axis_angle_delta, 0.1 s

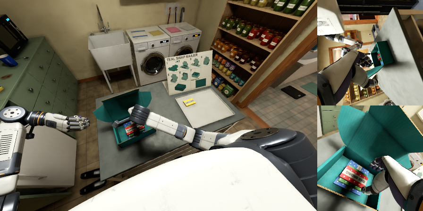R 463 -23 120, 0 0 -100, 100 8 0, 71, tips 15 4 124, 21 90 126, 4 90 125, -13 90 122, -28 91 109. L 528 236 184, 40 -68 -62, 86 51 0, 57, tips 15 -11 125, 21 -83 125, 4 -83 125, -12 -83 122, -27 -86 109. Base. Head -23 53. Camera 119 -28 683, 56 -24 -80, -39 -92 0

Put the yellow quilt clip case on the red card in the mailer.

right position: 0.3 -5.3 1.3; rotation: 0.00 0.00 -1.00 0.5; gripper: 7.1; thumb: 0.0 -0.1 0.0; index: 0.0 0.0 0.0; middle: 0.0 0.0 0.0; ring: 0.0 0.0 0.0; little: 0.0 0.1 0.0
left position: 0.0 -0.1 0.0; rotation: 0.99 0.12 0.02 0.1; gripper: 5.7; thumb: 0.0 0.0 0.0; index: 0.0 0.0 0.0; ring: 0.0 0.0 0.0; little: -0.1 0.0 0.0
base: 0.0 0.0 0.0
head: -0.1 0.0
